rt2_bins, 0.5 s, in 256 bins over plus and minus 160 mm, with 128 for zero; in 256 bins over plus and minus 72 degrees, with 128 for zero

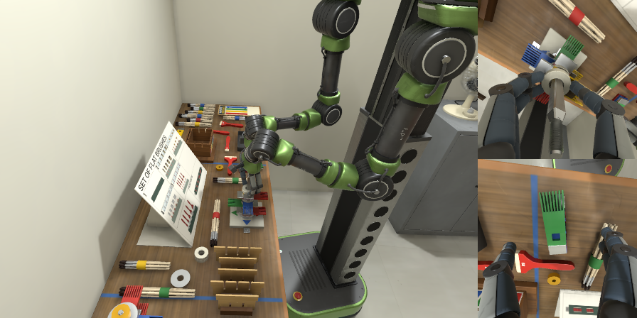R 353 -243 57, 0 0 -100, 3 100 0, 126, tips 0 -75 146, 12 74 147, -12 74 147. L 427 39 151, 0 0 -100, 28 -96 0, 38, tips 0 27 145, 12 -28 146, -12 -27 146. Base. Camera 642 749 808, -19 -79 -59, -98 21 4

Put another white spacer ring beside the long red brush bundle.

0 128 128 128 128 128 128 69 128 146 127 128 111 127 128 111 127 128 128 167 128 128 128 209 128 129 128 128 127 128 128 127 128 128 128 128
